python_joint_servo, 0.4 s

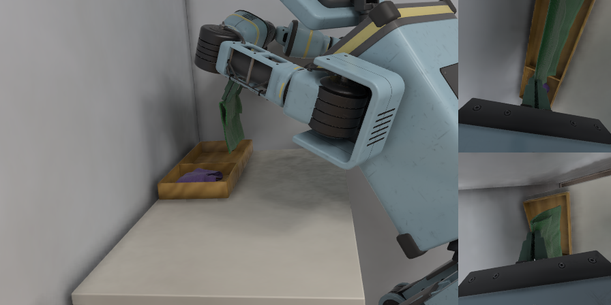R joints 131 30 -77 71 86 -78 99, 704 -165 1008, 43 27 -86, -73 -46 -51, 4. L joints 144 3 -93 77 81 -100 12, 593 4 1012, 44 26 -86, -73 -45 -51, 3. Torso joints 311. Base. Camera -425 1089 1206, 67 -70 -24, -74 -67 -8
right.servo_j([2.282, 0.529, -1.339, 1.248, 1.497, -1.362, 1.734])
right.gripper.move(0.004)
left.servo_j([2.520, 0.045, -1.619, 1.342, 1.408, -1.752, 0.209])
left.gripper.move(0.003)
torso.move(0.311)
base.move(0.000, 0.000, 0.000)

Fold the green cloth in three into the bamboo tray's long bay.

right.servo_j([2.282, 0.531, -1.338, 1.250, 1.496, -1.360, 1.736])
right.gripper.move(0.002)
left.servo_j([2.521, 0.045, -1.619, 1.342, 1.408, -1.753, 0.209])
